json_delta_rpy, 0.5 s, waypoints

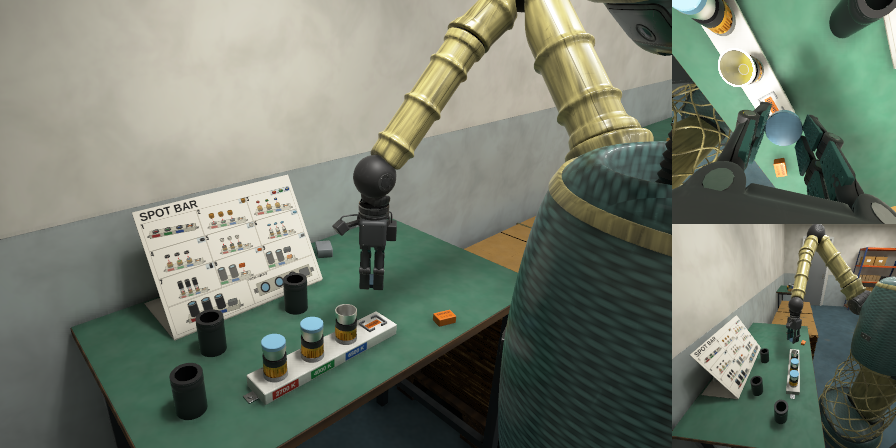R 531 -227 943, 1 -1 -100, 42 -91 2, 44. Base. Camera 111 634 1496, 47 -78 -41, -86 -51 0

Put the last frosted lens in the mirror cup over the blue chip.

{"arm": {"position": {"x": 23.1, "y": 90.4, "z": 21.7}, "rotation": {"roll": 0.6, "pitch": 0.3, "yaw": 0.2}, "grip": 0.34}}
